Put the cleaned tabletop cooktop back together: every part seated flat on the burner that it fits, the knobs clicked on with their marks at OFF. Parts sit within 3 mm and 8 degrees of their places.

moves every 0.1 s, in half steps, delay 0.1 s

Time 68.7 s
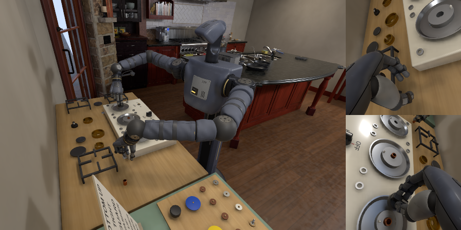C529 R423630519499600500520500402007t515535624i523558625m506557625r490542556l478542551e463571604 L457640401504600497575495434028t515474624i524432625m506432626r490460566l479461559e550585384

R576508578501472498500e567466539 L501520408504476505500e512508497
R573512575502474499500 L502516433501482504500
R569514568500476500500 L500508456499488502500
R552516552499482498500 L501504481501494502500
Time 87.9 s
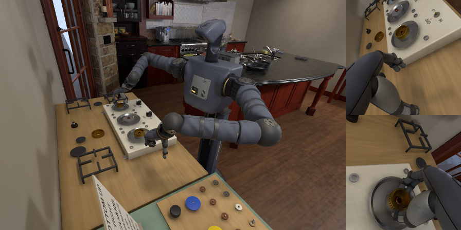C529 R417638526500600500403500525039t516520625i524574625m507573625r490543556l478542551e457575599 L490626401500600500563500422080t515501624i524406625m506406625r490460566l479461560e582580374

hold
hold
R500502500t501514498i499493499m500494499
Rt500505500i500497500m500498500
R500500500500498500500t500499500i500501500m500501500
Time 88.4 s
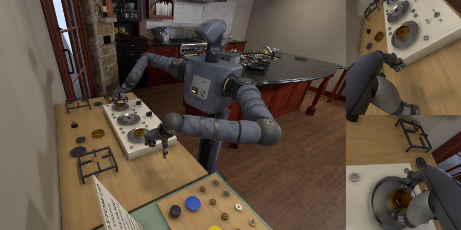C529 R417638526500600500403500525039t516519625i524574625m507573625r490543556l478542551e457575599 L490626401500600500563500422080t515501624i524406625m506406625r490460566l479461560e582580374

R500498500t500498500i500502500m500502500
R500488500t500497500i500503500m500503500
R501474498t500496500i500504500m500504500
R508462483500494500500t500493500i500506500m500507500r500499502l500498504
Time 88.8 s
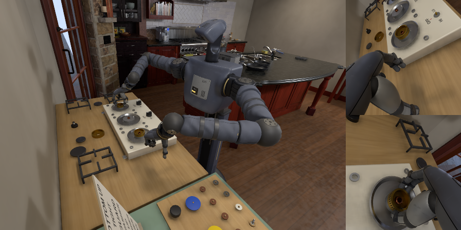C529 R417637526500600500403500524044t515517625i524576626m507575625r490543556l478542551e457575599 L490626401500600500563500422080t515501624i524406625m506406625r490460566l479461560e582580374

R516460462500482500500t500497500i499502500m500503500r500498506l500499503
R527470434500468500500t500495500i499505500m500506500r500499504l501498506
R535482413500458500500r500499503l501499502
R539488404500454500500r500500502l500500502
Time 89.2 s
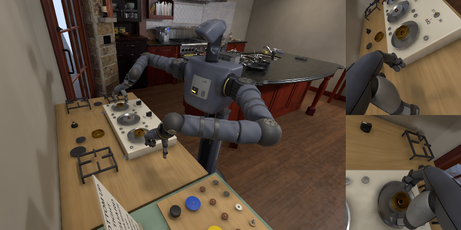C529 R421630519500600500401500512054t515512625i524581626m507581625r490541561l478540554e455576596 L490626401500600500563500422080t515501624i524406625m506406625r490460566l479461560e582580374

R541490403500452500500l500500502e457514446
R541490403500452500500r500500502e459510443
R542490405498452501500r500500502e463510442
R543492404498452499500r500500502l500500502e465512435
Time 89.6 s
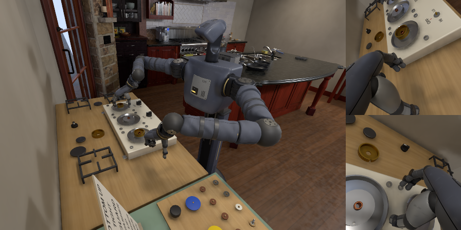C529 R431627496499600500404499473060t515509625i523584626m507584625r490541563l478540557e444580581 L490626401500600500563500422080t515501624i524406625m506406625r490460566l479461560e582580374

R543492404499452498500r500500502
R542492405500452500500
R543492404498452501500r500499501
R543492404498452501500r500499501
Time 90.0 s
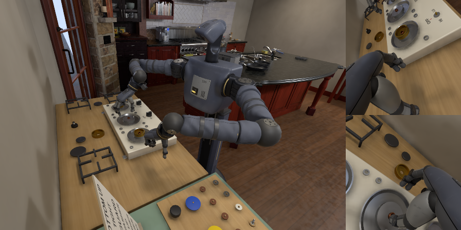C529 R440626475500600501419500441060t515509625i523584626m507584625r490541565l478540559e437583566 L490626401500600500563500422080t515501624i524406625m506406625r490460566l479461560e582580374

R543492404500452500500
R543494404499452498500e483502419
R544494406498452499500e488498422
R541494411498454501500l501499500
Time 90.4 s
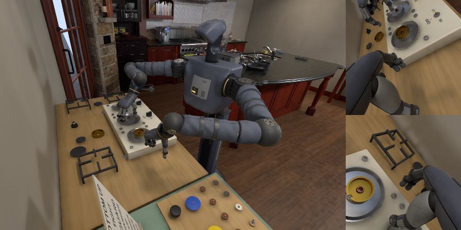C529 R450624455500600500445500416060t515509625i523584626m507584625r490540566l478540559e433584549 L490626401500600500563500422080t515501624i524406625m506406625r490460566l479461560e582580374

R537494419500458500500
R527494440500470500500
R516496462498482501500
R508498483498492499500
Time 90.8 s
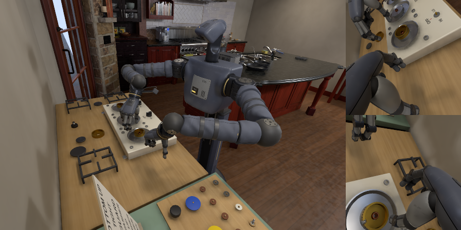C529 R456623441500600501468501405060t515509625i523584626m507584625r490540566l479539559e433585538 L490626401500600500563500422080t515501624i524406625m506406625r490460566l479461560e582580374

hold
hold
R501500502500500500500
R500500500 B500500499
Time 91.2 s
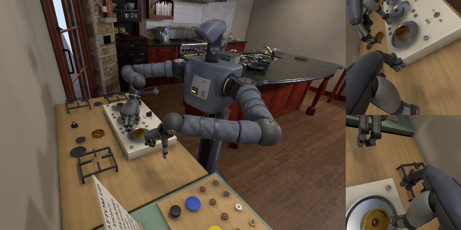C529 R457623438500600500471500404060t515509625i523584626m507584625r490540566l479539559e433585536 L490626401500600500563500422080t515501624i524406625m506406625r490460566l479461560e582580374

B499500492
B498500479
R499500504 B497500463
L497498505 B496500449
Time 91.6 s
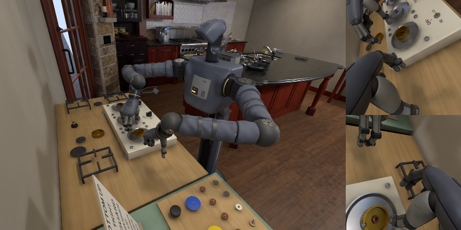C529 R456623441500600500469500405060t515509625i523584626m507584625r490540566l479539559e434585540 L488626403500600500561500421080t515501624i524406625m506406625r490460566l479461560e578580374

R497500505 B494500439
B494500432
L501498502 B494500427
B493500426
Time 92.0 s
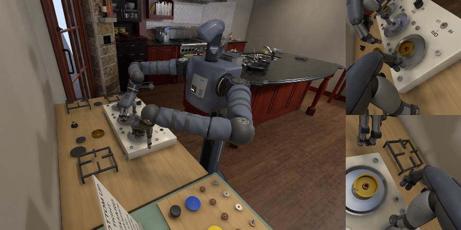C529 R447623463500600500453500412060t515509625i523584626m507584625r490540566l479539559e443585564 L472626419500600500547500412080t515501624i524406625m506406625r490460566l479461560e557580375

B493500429
R501500502 B494500435
B495500443
B496500454
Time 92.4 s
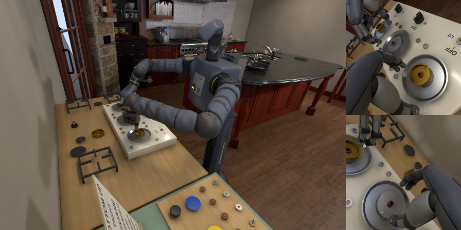C529 R442623494500600500434500425060t515509625i523584626m507584625r490540566l479539559e463585595 L457626445500600500525500403080t515501624i524406625m506406625r490460566l479461560e526580384

R501500496 B497500468
L501502496 B499500484
B503500491
R501500496 L501500496 B510500482
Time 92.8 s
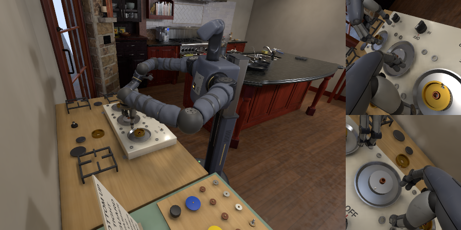C529 R442623504500600500428500430060t515509625i523584626m507584625r490540566l479539559e469585601 L452626455500600500517500401080t515501624i524406625m506406625r490460566l479461560e519580387

R498500499 B520500463
B528499447
R492504509 L491504507 B533498437
L495502505 B534498435
